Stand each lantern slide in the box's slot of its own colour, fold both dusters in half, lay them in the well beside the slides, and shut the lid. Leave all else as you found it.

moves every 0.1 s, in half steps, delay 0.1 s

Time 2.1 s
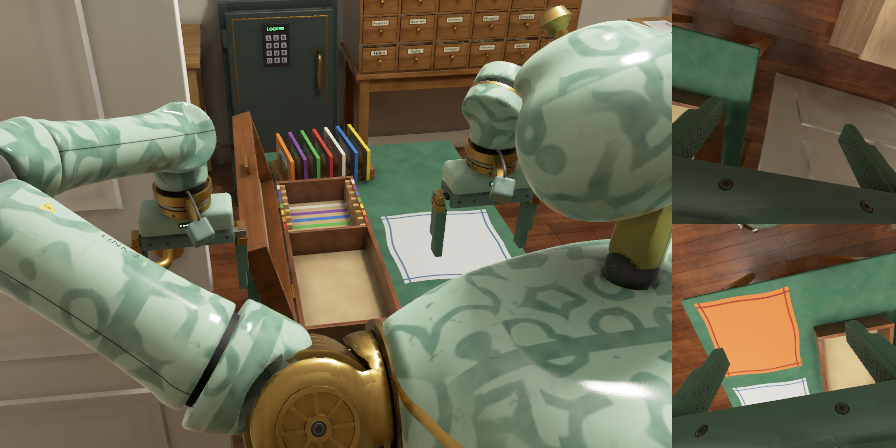C534 R550633439500600500402500481110e622581437 L454639422499600500402499481110e429563357

hold
B500499501
B500495504
B499489508
L503498500 B499484512
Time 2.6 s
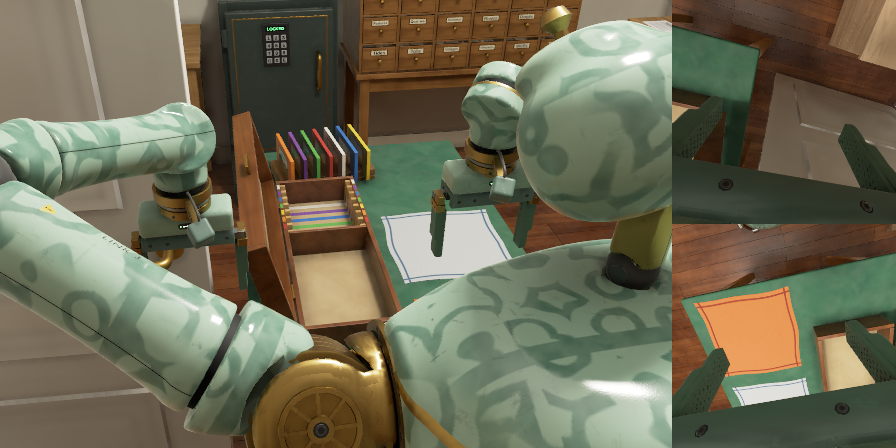C534 R551633439500600500402500480110e623581438 L454639421500600500402500480110e431563356

B499479516
B499474520
R501498499 B499469524
B499464527
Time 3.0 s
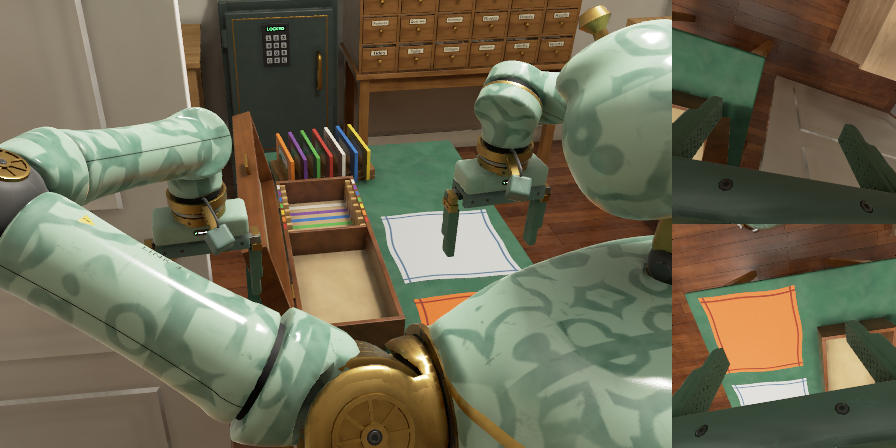C534 R555633440500600500403500474110e628581443 L460639416500600500403500474110e441563350

B499460530
B499456533
B499452536
B499449539
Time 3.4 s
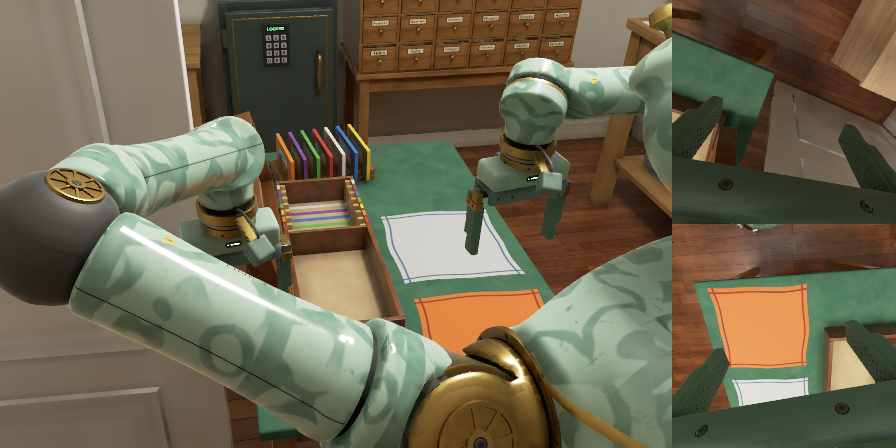C534 R564633443500600500406500465110e635581453 L471639410500600500406500465110e458564342

B499446542
B499442544
B499440545
B499439546
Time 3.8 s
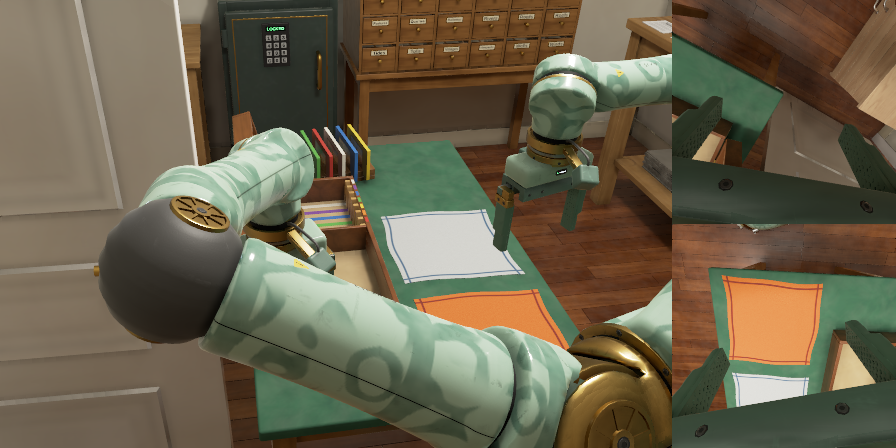C534 R574633447500600500412500453110e643581466 L487639403499600500412500453110e482564334

B499437548
B499436549
B499436549
B499435550
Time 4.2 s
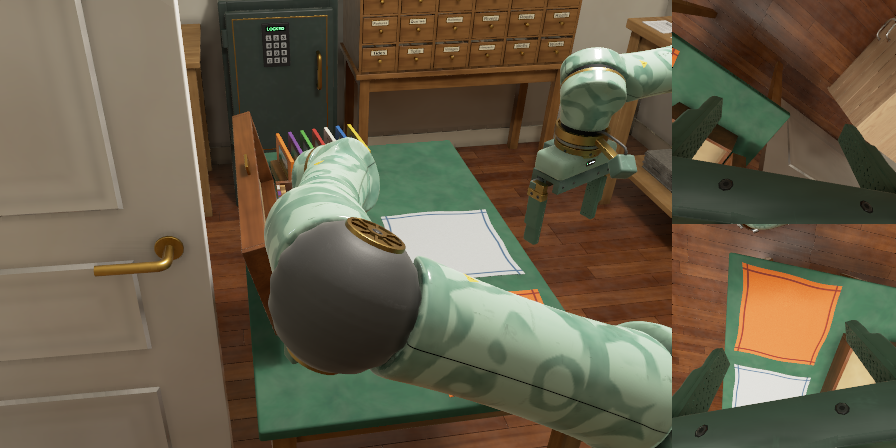C534 R585633454500600500419500441110e650581483 L504639397499600500419499441110e510564328

B499435550
B499436548
B499436548
B499439547
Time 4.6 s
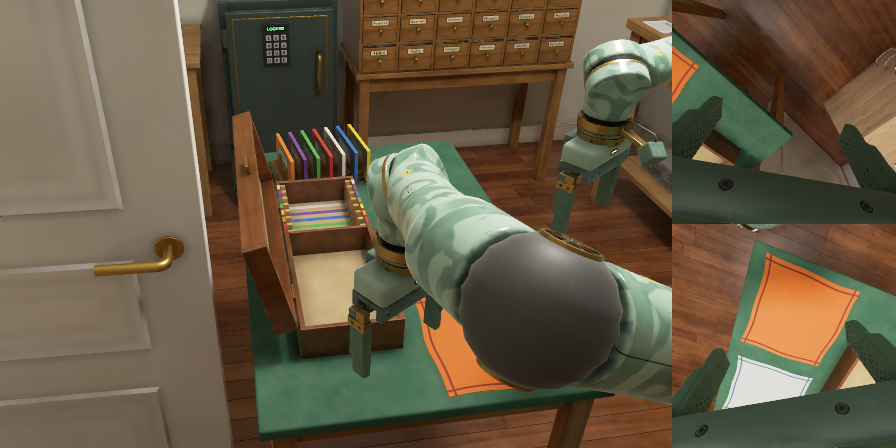C534 R594633462500600500429500430110e655581500 L523639395499600500429499430110e538564327

R500500500 B499440546
B499443543
B499446541
B499449539
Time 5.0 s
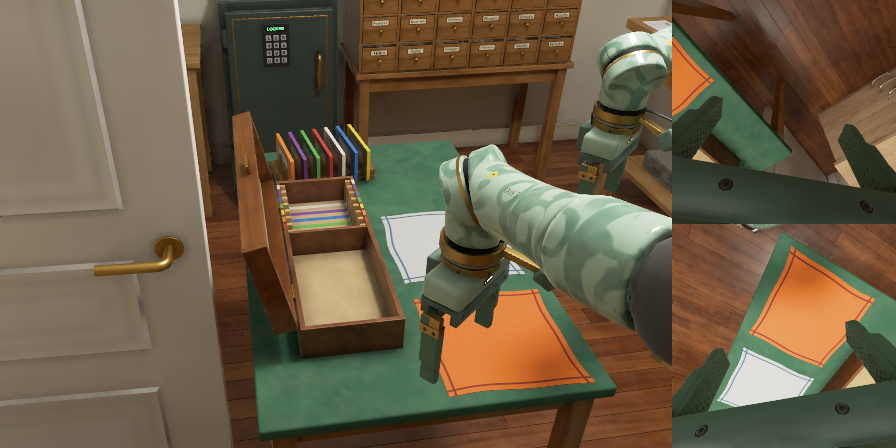C534 R602633471500600500438500421110e657581516 L540638394499600500438499421110e564564329

B498453536
B498456533
B499461530
B499465526
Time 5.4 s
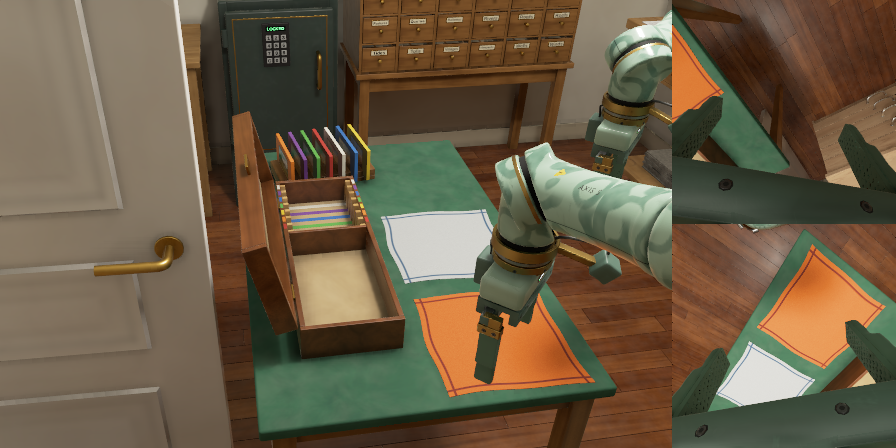C534 R607633478500600500447500415110e657581529 L553638396499600500447499415110e583563333

B499470523
B499474519
B499479516
B499485512
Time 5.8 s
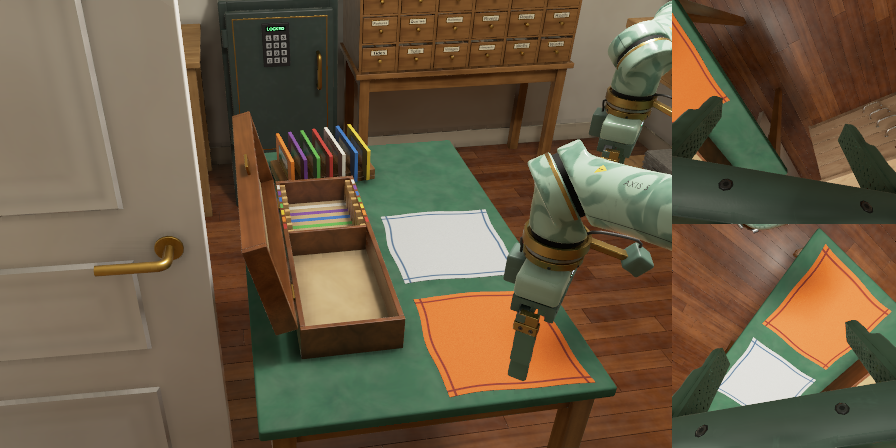C534 R609633482500600500452500412110e657581536 L561638397499600500452499412110e595563337

B500490508
hold
B501497502
B502494504
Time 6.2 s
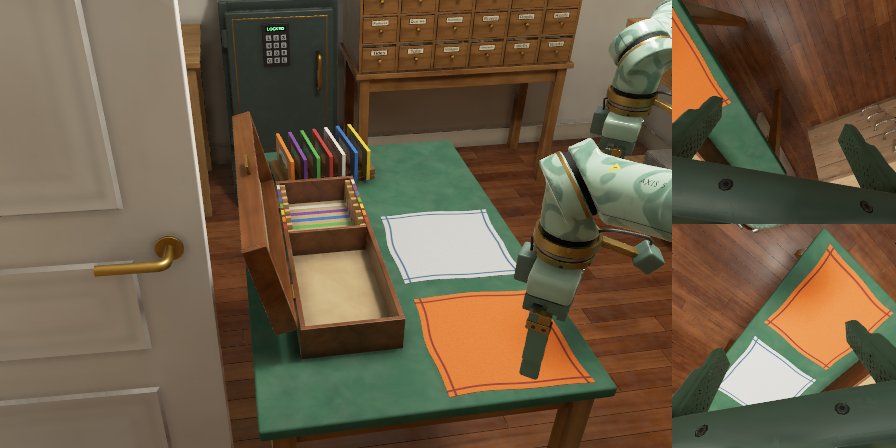C534 R609633483500600500453500412110e656581538 L562639398500600500453499412110e597563338

B505489509
B508483514
B511478518
B513473521
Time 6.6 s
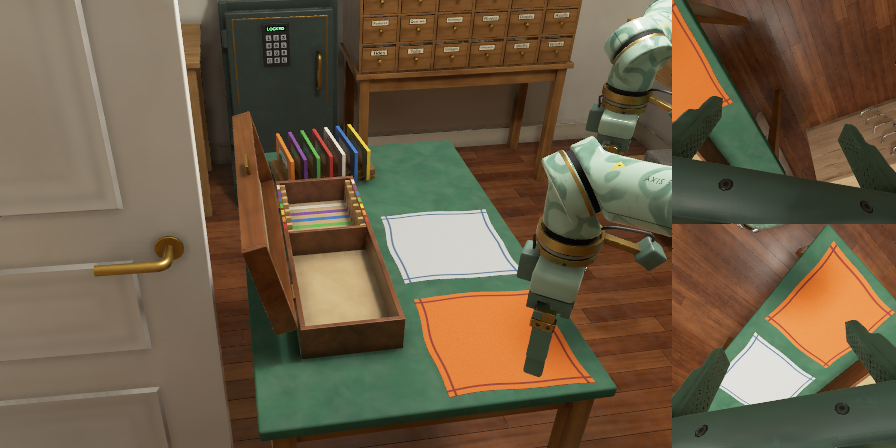C534 R608633487500600500457500410110e652581544 L564639400500600500456500410110e601563342

B515468525
B518463529
B520460532
B522456535
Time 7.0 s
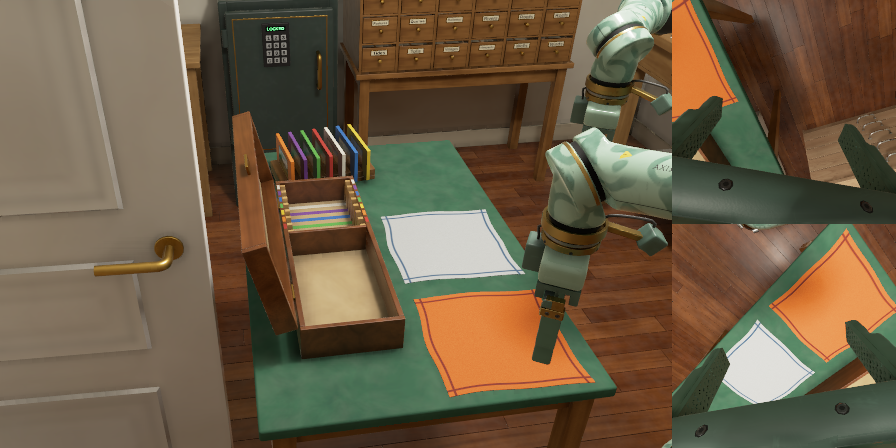C534 R603633497500600500464500407110e643581557 L567638406499600500464499407110e608563351

L500500500 B524452538
B526449541
B527447543
B528444545
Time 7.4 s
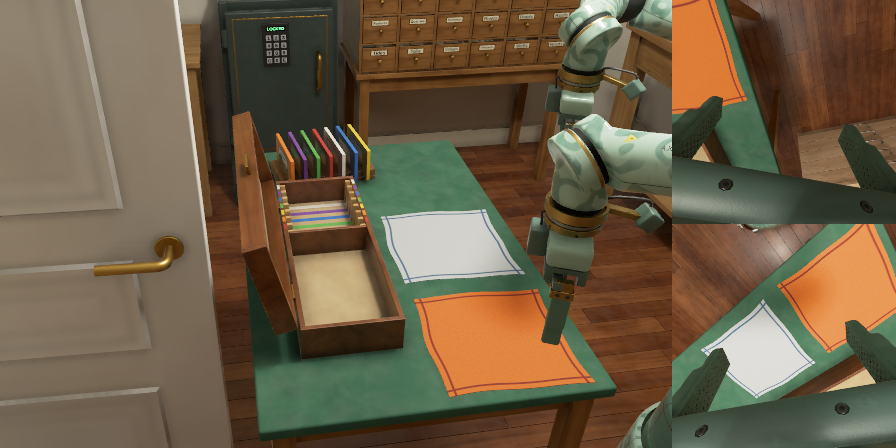C534 R595633510500600500476500403110e628581574 L570639415500600500475499403110e618564365

B529442546
B530440548
B532439549
B532439550
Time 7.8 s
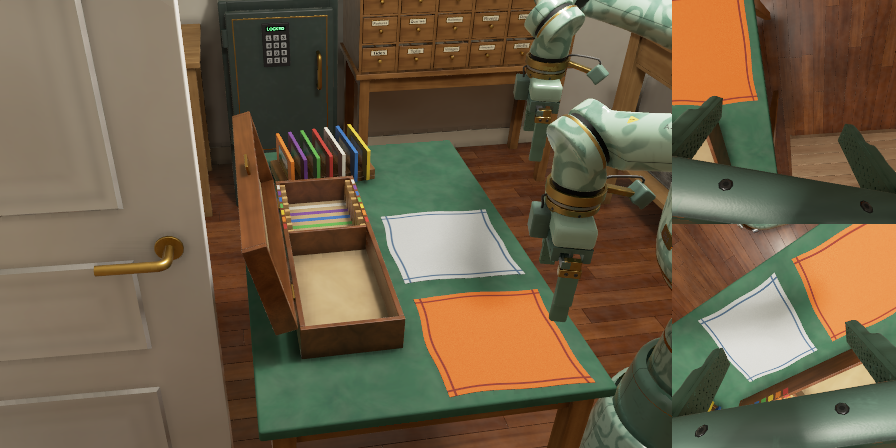C534 R584633523500600500489500401110e607581591 L573638426500600499489499401110e627564383

B532438550
B531438550
B531439548
B530441547
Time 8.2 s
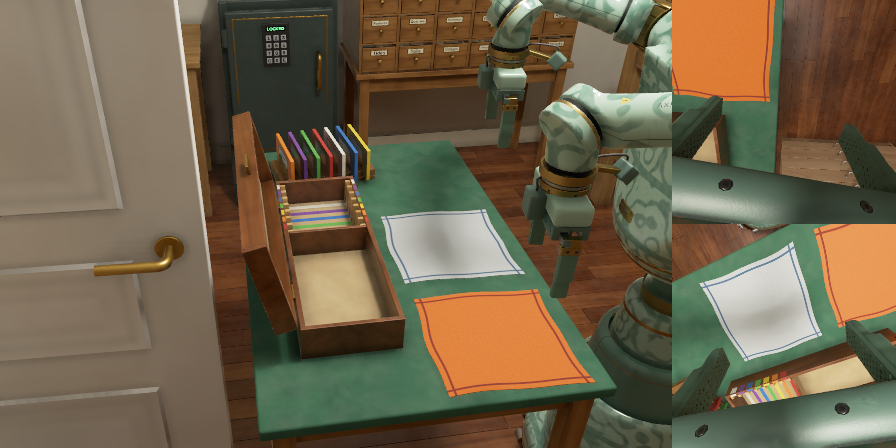C534 R571633536500600500504500400110e584581606 L573638438500600499504499400110e634564403

B530442546
B529444545
B527447543
B525449541
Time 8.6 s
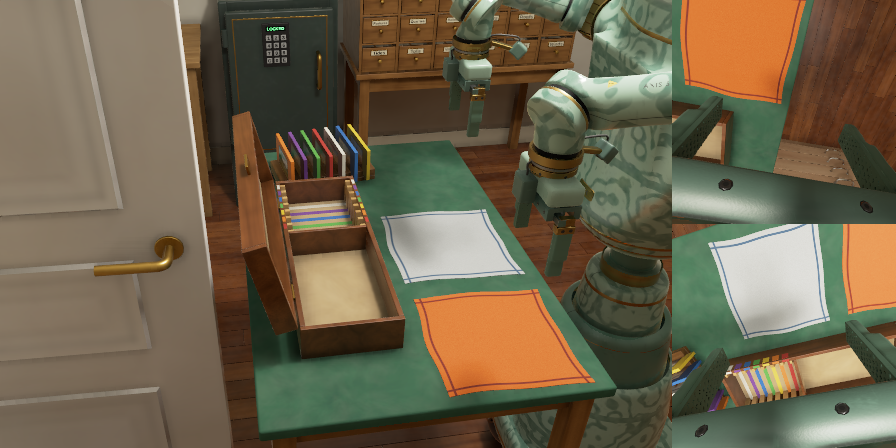C534 R557633545500600500517500402110e560581617 L572639448500600499517499402110e637564422

B524452538
B522456535
B520460532
B517464529
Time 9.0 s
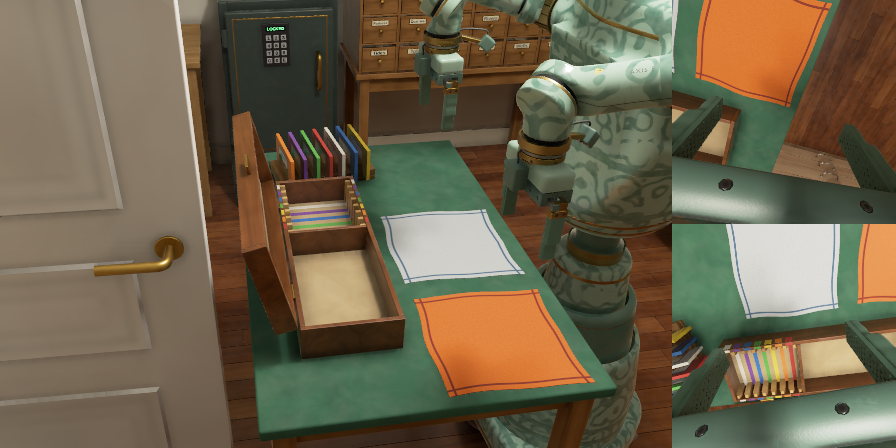C534 R545633551500600500528500404110e540581623 L571639456500600499528499404110e638564438

B515469525
B513473521
B511478517
B508484513
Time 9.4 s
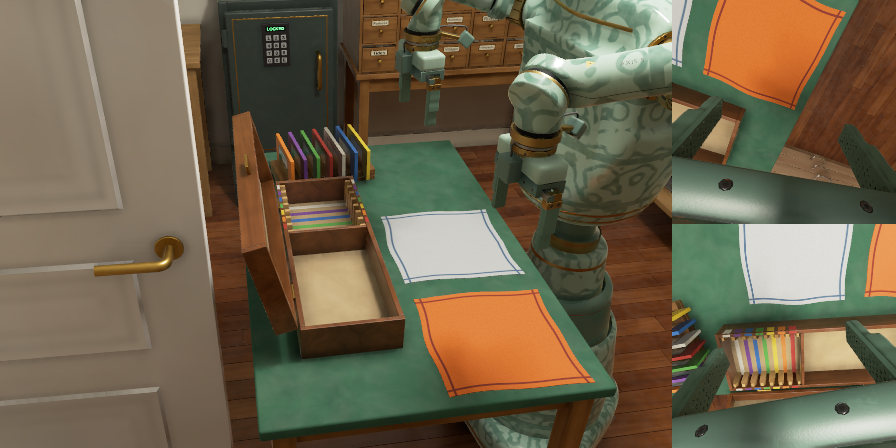C534 R537633554500600500534500406110e528581625 L569639461500600499534499406110e637564447

B505489509
B503494505
hold
hold
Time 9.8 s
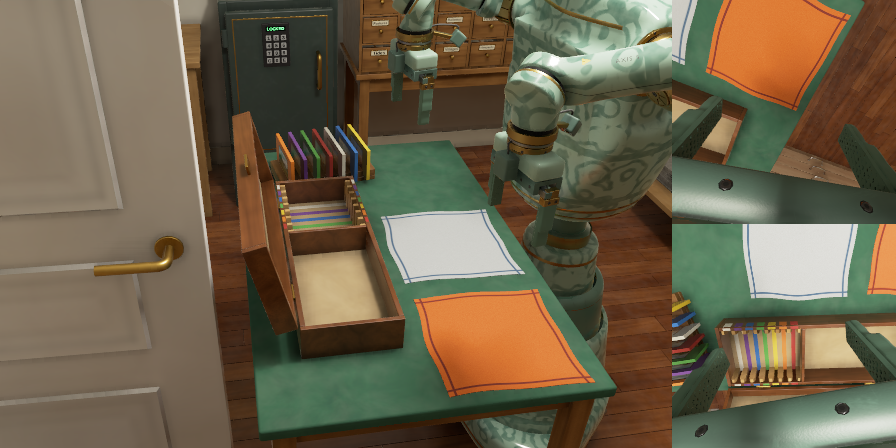C534 R535633555500600500536500407110e525581626 L569639463500600499536499407110e637563449

hold
hold
hold
hold
L505498494
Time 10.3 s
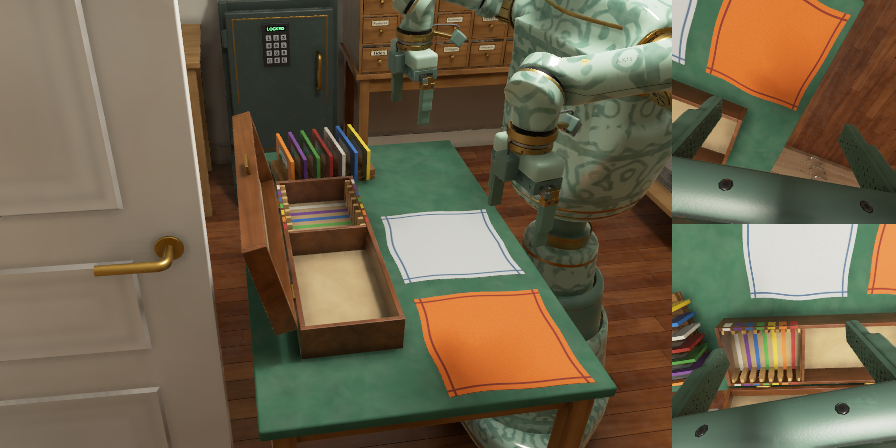C534 R535633555500600500536500407110e525581626 L569639462500600499536499407110e637563449

L513498485
L522496476497502500500e524502497
L528496469497504500500e531500499
L535498464497504500500e541506497
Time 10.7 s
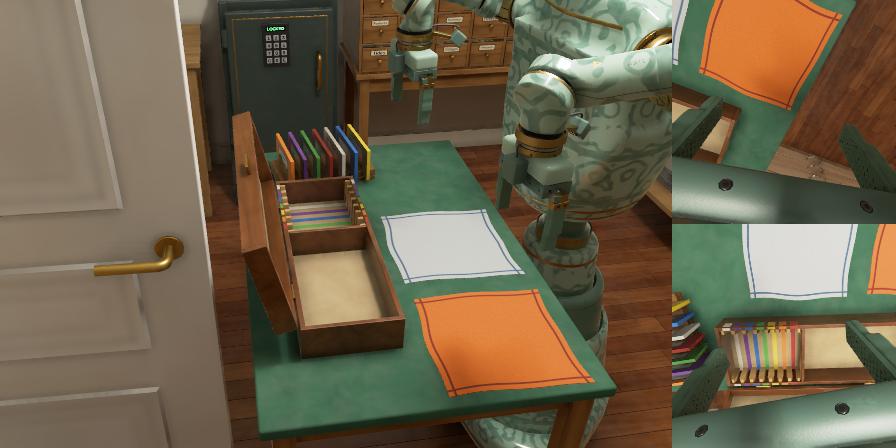C534 R535633555500600500536500407110e525581626 L573638458500600498534498406110e642564449

L542500460497506500500e551512495
L550506459500508500500e558520493
L553510462501510501500e559526494
L555518469503514500500e558536493
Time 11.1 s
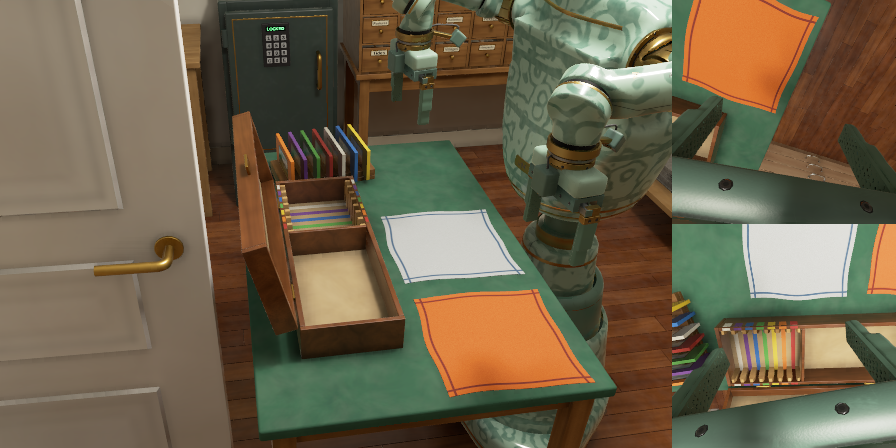C534 R535633554500600500536500407110e525581626 L583639449499600499529499404110e654569447

L551526479506518500500e555544493
L546534488507522501500e549552493
L538540502510528501500e542562492
L528544514510534501500e529568492
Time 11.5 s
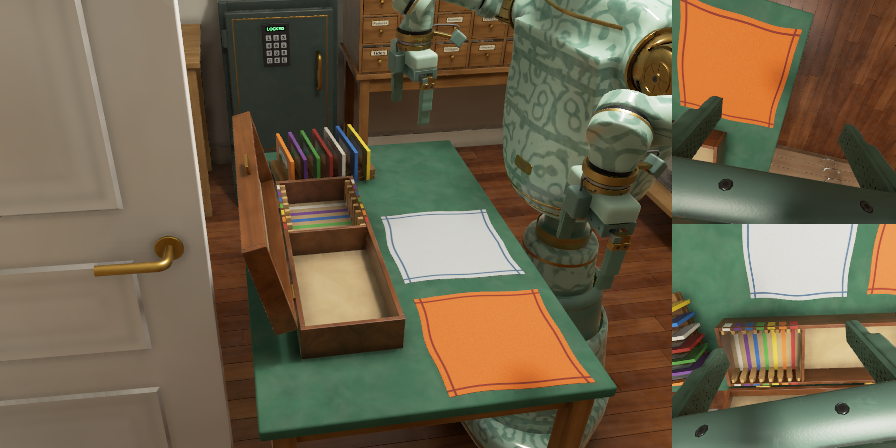C534 R535633555500600500536500407110e525581626 L592647447498600505512505401110e665580446

L515548528511540502500e517574491
L502548540512544505500e505576491
L488546552510550507500e488574489
L477540558507556507500e475572488
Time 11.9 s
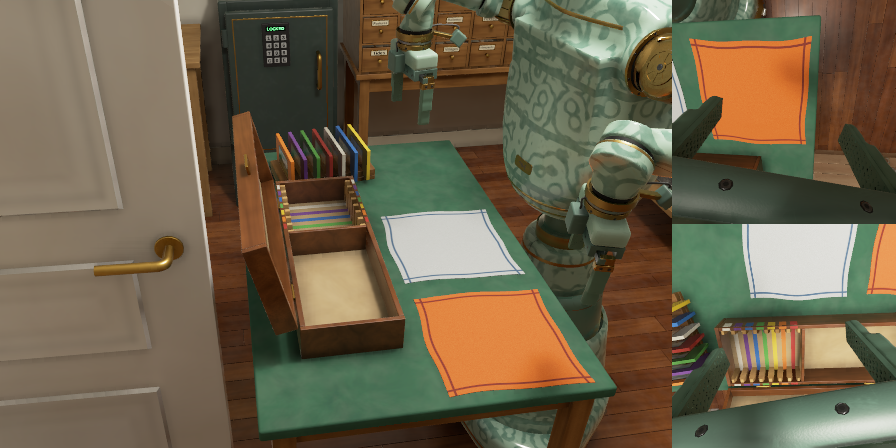C534 R535633555500600500536500407110e525581626 L593657455497599514479513403110e666596444

L469534561505560507500e460568491
L465524563503560508500e450554492
L462516560499560507500e444540493
L463512558496562507500e437530494
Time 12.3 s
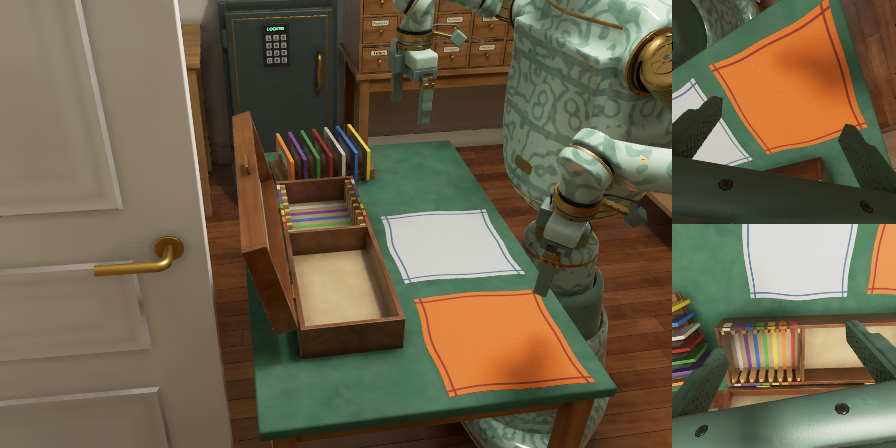C534 R535633555500600500536500407110e525581626 L585663468499599516439512422110e656608442

L463506553493560507500e436520496
L465500547492556506500e438510497
L469496540490552505500e442502499
L475494534489546506500e448496501
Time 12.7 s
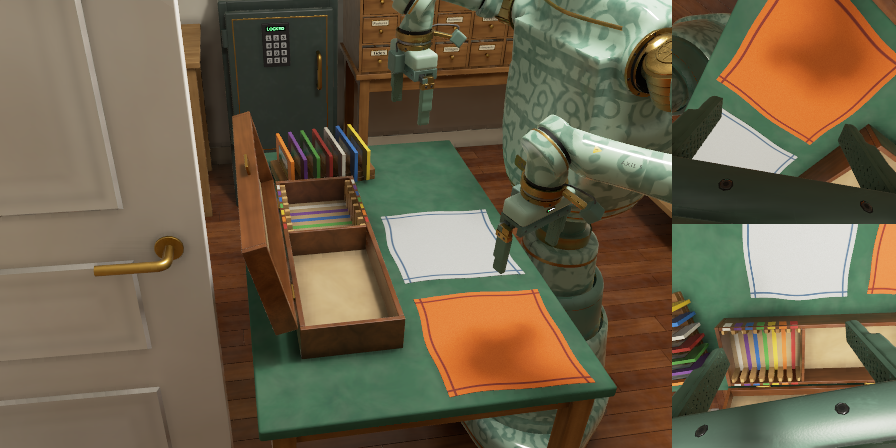C534 R535633555500600500536500407110e525581626 L577663478501599510411505454110e643611441

L480494528489540503500e456494501
L484494521489534503500e463492502
L488494513490526502500e472492501
L492496509493518502500e480492501
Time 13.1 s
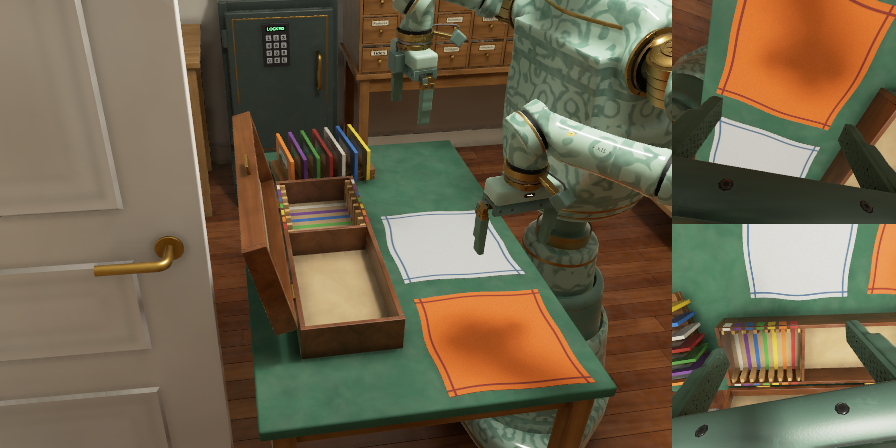C534 R535633555500600500536500407110e525581626 L574662483500600501402501478110e634609442

L495496506497510500500
L499498501500504500500
hold
hold
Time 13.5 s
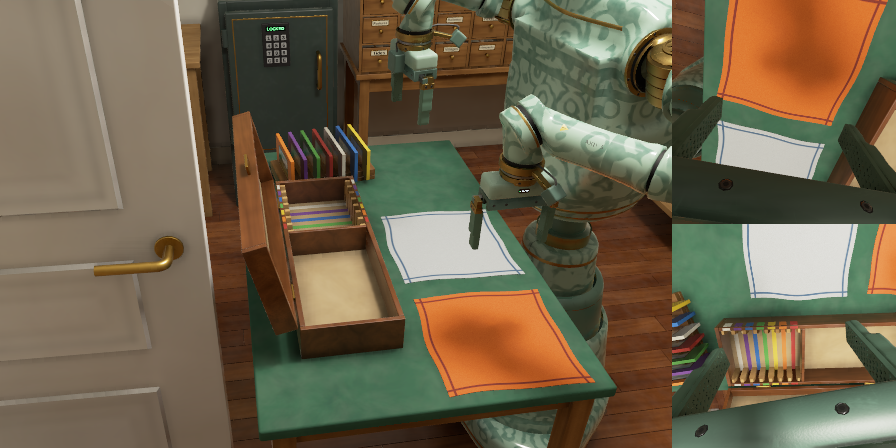C534 R535633555500600500536500407110e525581626 L573662483500600500401500483110e633609442

hold
hold
R503500500499500499500
R508502497497502494500
R514504494494506489500e498506509
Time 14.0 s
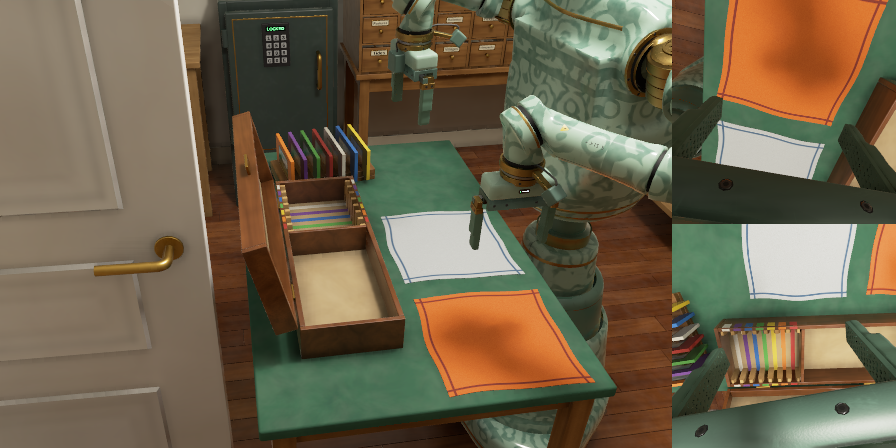C534 R536633554502600499535499406110e525582626 L573662483500600500401500483110e633609442

R521506492491508486500e498506511
R526508489488510481500e497512516
R533508484485514475500e496516513
R540502480483520468500e495520520
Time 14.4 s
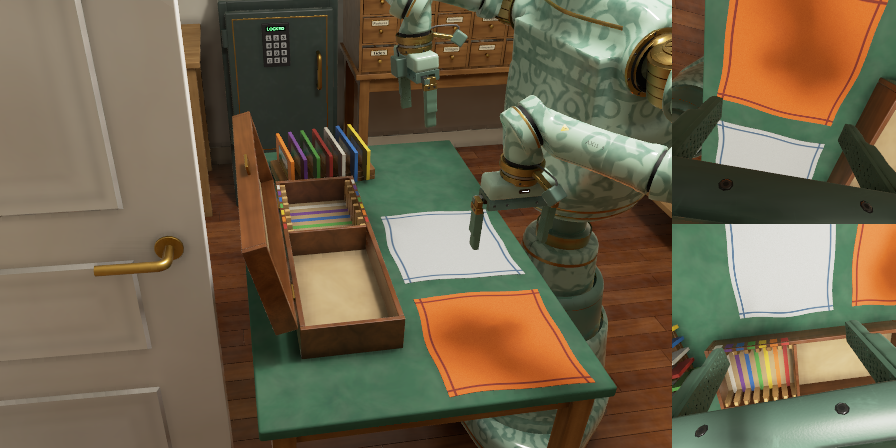C534 R541635552515598490526486405110e524584629 L573662483500600500401500483110e633608442

R546498477480524463500e495524523
R547492472480528457500e496526529
R548482468479534451500e497524530
R548472465479540443500e497530533
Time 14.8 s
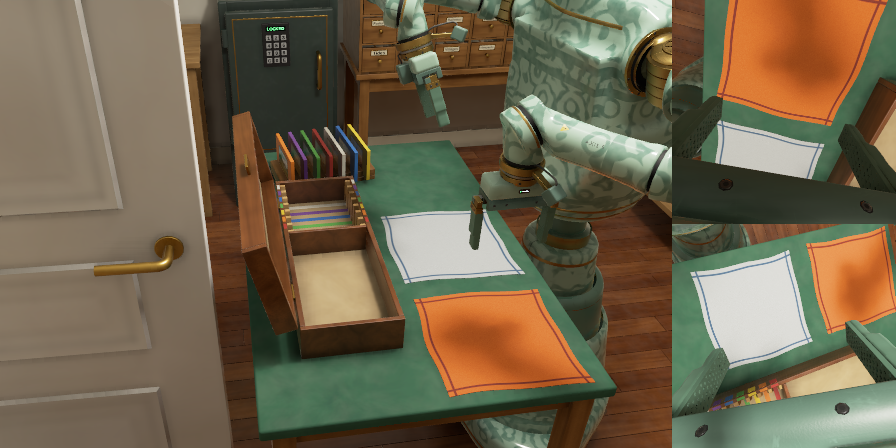C534 R550634547537589474504471405110e523588632 L573662483500600500401500483110e633608442

R543460461479546437500e499532537
R532446459481552429500e500536535
R516436458484558423500e502536540
R497430459487562416500e504538544
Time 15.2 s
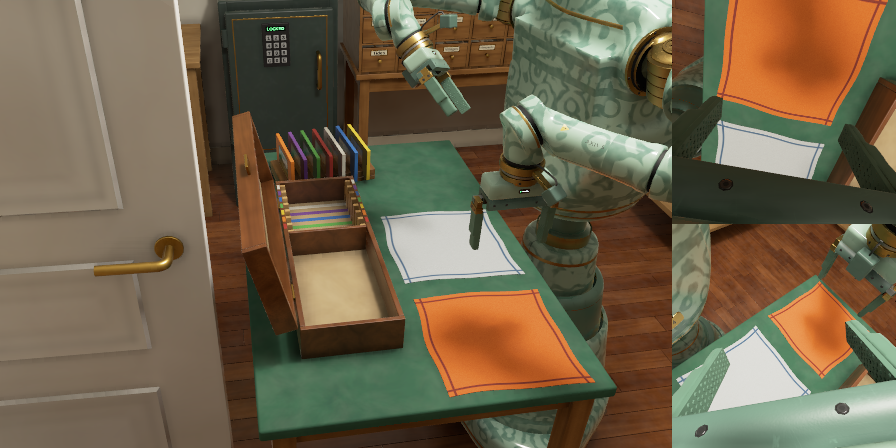C534 R558623537560556442449471419110e523595641 L573662483500600500401500483110e633609442

R470426462490566407500e506538544
R440428467494570400500e509540546
R413440477498574395500e512540549
R388458490502576391500e515538549
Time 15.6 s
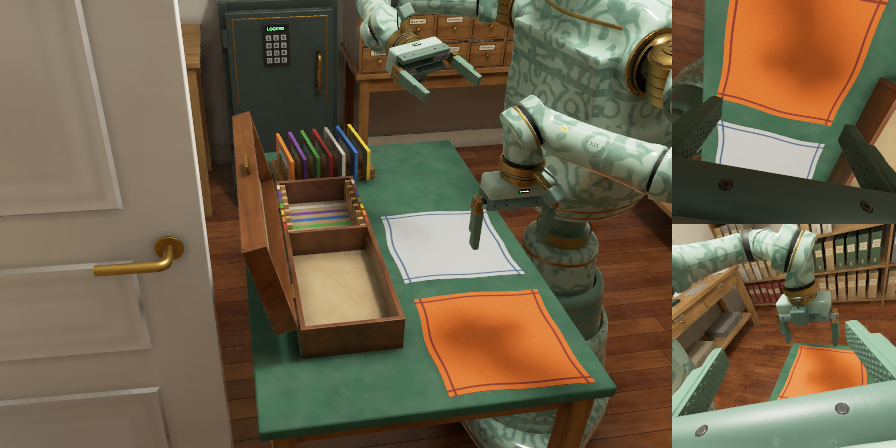C534 R547609530546514412412521457110e525603650 L573662483500600500401500483110e633609442

R364482506502576388500e518538549
R350512526503578389500
R341542547506580392500
R339564573506580398500
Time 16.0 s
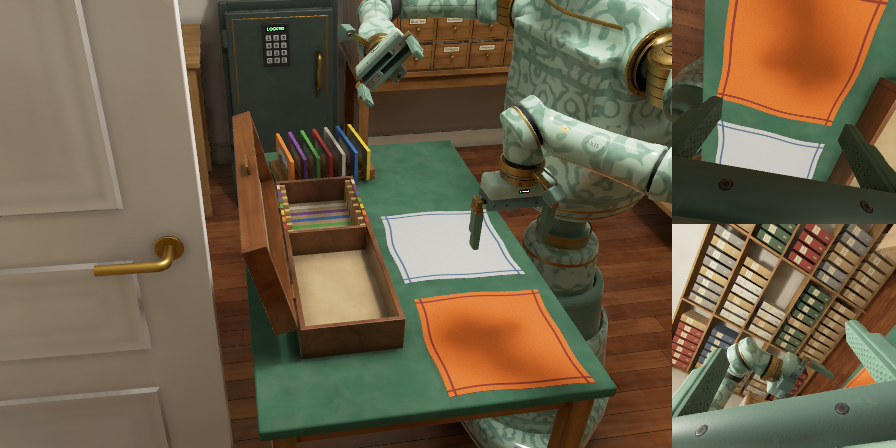C534 R516611534494501400446584504110e529609661 L573662483500600500401500483110e633609442

R349584598508580408500e529526554
R367600620513580417500e532526554
R389610637521576427500e532518551
R415610650525570434500e534510549
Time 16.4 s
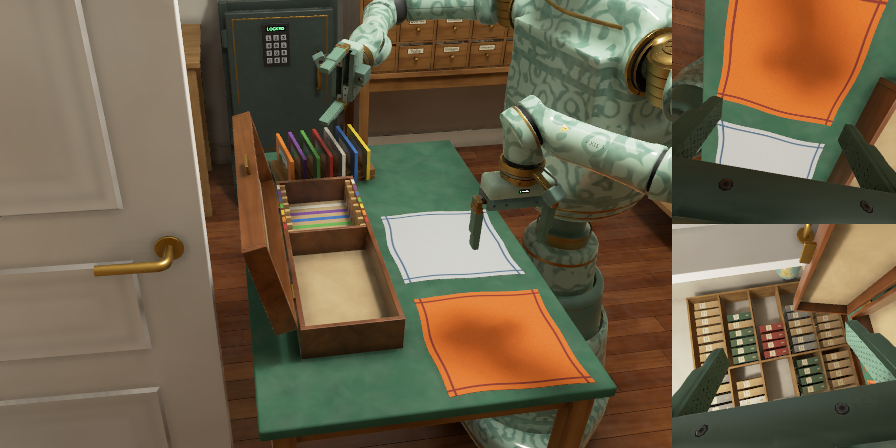C534 R488631558449528419514596525110e535613672 L573662483500600500401500483110e633609442

R444604657528562442500e535504548
R469596659531554445500e536500549
R495588657534546447500e536498546
R517576648533536449500e535492542
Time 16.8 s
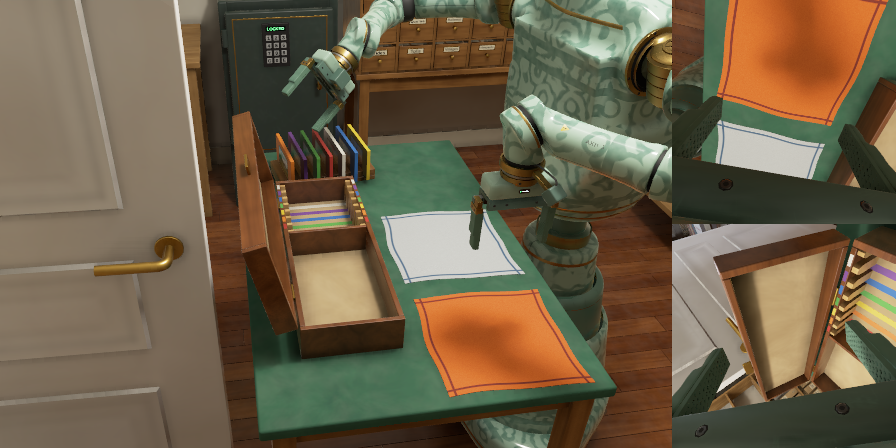C534 R480651591442566452560574529110e543614682 L573662483500600500401500483110e633609442

R535562634530528452500e531492534
R547548624529524453500e531490534
R556536613526518456500e530488530
R559526599524512459500e528486528
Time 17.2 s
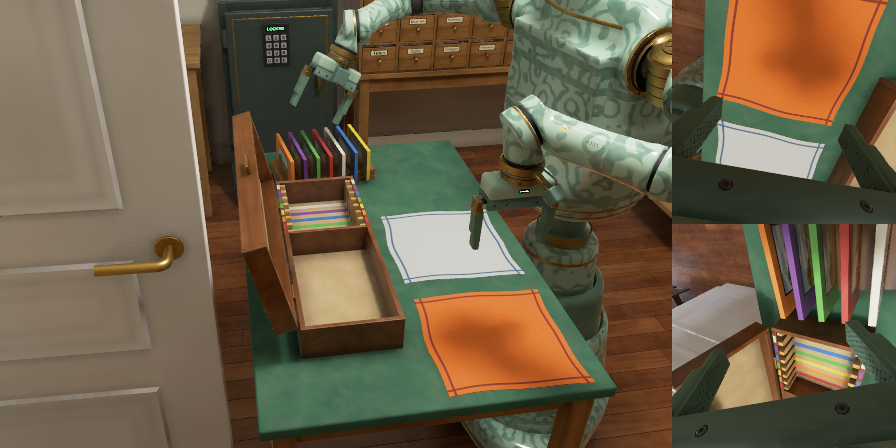C534 R489662617462590477586543528110e550611690 L573662483500600500401500483110e633609442

R559516586521508462500e525488523
R557506574518504465500e522488520
R554502563514502470500e521492516
R548498554511500473500
